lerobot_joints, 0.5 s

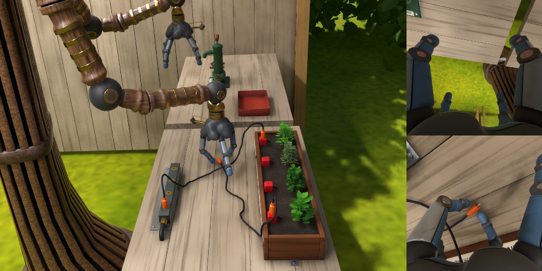R joints 35 14 -51 74 11 -83 15, 604 -200 821, 0 0 -100, 100 -3 0, 31, tips 0 -25 179, 146 0 157, 0 25 179, -146 0 157. L joints 67 32 -73 102 32 -109 140, 610 368 1065, 0 0 -100, 57 -82 0, 195, tips 0 110 179, 110 0 179, 0 -110 179, -110 0 179. Torso joints 646. Base. Camera 161 -1708 1731, 22 86 -46, 96 -28 -6
{"right_j1.pos": 35.5, "right_j2.pos": 13.6, "right_j3.pos": -51.2, "right_j4.pos": 74.3, "right_j5.pos": 10.9, "right_j6.pos": -82.9, "right_j7.pos": 15.2, "right_grip.pos": 16, "right_thumb_x.pos": 0.0, "right_thumb_y.pos": -25.3, "right_thumb_z.pos": 179.1, "right_index_x.pos": 145.8, "right_index_y.pos": 0.0, "right_index_z.pos": 157.4, "right_middle_x.pos": 0.0, "right_middle_y.pos": 24.8, "right_middle_z.pos": 179.0, "right_ring_x.pos": -146.0, "right_ring_y.pos": 0.0, "right_ring_z.pos": 157.1, "left_j1.pos": 66.9, "left_j2.pos": 31.6, "left_j3.pos": -73.2, "left_j4.pos": 102.0, "left_j5.pos": 31.9, "left_j6.pos": -108.9, "left_j7.pos": 140.0, "left_grip.pos": 100, "left_thumb_x.pos": 0.0, "left_thumb_y.pos": 109.8, "left_thumb_z.pos": 178.8, "left_index_x.pos": 109.8, "left_index_y.pos": 0.0, "left_index_z.pos": 178.8, "left_middle_x.pos": 0.0, "left_middle_y.pos": -109.8, "left_middle_z.pos": 178.8, "left_ring_x.pos": -109.8, "left_ring_y.pos": 0.0, "left_ring_z.pos": 178.8, "t1.pos": 646.4, "forward.pos": 0.0, "left.pos": 0.0, "turn_left.pos": 0.0}

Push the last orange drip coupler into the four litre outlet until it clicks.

{"right_j1.pos": 35.5, "right_j2.pos": 13.6, "right_j3.pos": -51.2, "right_j4.pos": 74.4, "right_j5.pos": 10.9, "right_j6.pos": -82.8, "right_j7.pos": 15.2, "right_grip.pos": 10, "right_thumb_x.pos": 0.0, "right_thumb_y.pos": -18.3, "right_thumb_z.pos": 179.1, "right_index_x.pos": 145.8, "right_index_y.pos": 0.0, "right_index_z.pos": 157.3, "right_middle_x.pos": 0.0, "right_middle_y.pos": 18.1, "right_middle_z.pos": 179.1, "right_ring_x.pos": -146.0, "right_ring_y.pos": 0.0, "right_ring_z.pos": 157.1, "left_j1.pos": 67.0, "left_j2.pos": 31.5, "left_j3.pos": -73.2, "left_j4.pos": 102.0, "left_j5.pos": 31.9, "left_j6.pos": -108.9, "left_j7.pos": 140.0, "left_grip.pos": 100, "left_thumb_x.pos": 0.0, "left_thumb_y.pos": 109.7, "left_thumb_z.pos": 178.8, "left_index_x.pos": 109.8, "left_index_y.pos": 0.0, "left_index_z.pos": 178.8, "left_middle_x.pos": 0.0, "left_middle_y.pos": -109.8, "left_middle_z.pos": 178.8, "left_ring_x.pos": -109.8, "left_ring_y.pos": 0.0, "left_ring_z.pos": 178.8, "t1.pos": 646.4, "forward.pos": -0.1, "left.pos": 0.0, "turn_left.pos": 0.0}
